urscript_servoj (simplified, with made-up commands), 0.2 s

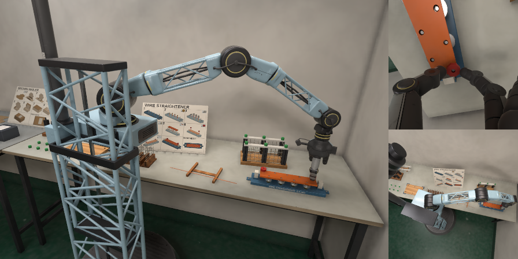R joints 67 67 0 57 0 56 -58, 402 -818 79, 0 -1 -100, 99 -16 0, 25, tips 0 -26 176, 30 124 157, 0 23 178, -30 125 157. Torso joints 576. Base. Camera -694 -687 653, 85 38 -36, 41 -91 2
servoj([1.1749, 1.1628, 0.0010, 0.9919, -0.0013, 0.9779, -1.0121])
rq_move(213)
set_thumb([0.000, -0.026, 0.176])
set_index([0.030, 0.124, 0.157])
set_middle([0.000, 0.023, 0.178])
set_ring([-0.030, 0.125, 0.157])
set_torso([0.576])
set_base([0.000, 0.000, 0.0000])

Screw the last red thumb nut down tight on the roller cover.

servoj([1.1748, 1.1624, 0.0008, 0.9930, -0.0011, 0.9775, -1.0115])
rq_move(221)
set_thumb([0.000, -0.022, 0.176])
set_index([0.030, 0.124, 0.158])
set_middle([0.000, 0.021, 0.178])
set_ring([-0.030, 0.124, 0.158])
set_base([0.000, 0.000, 0.0002])
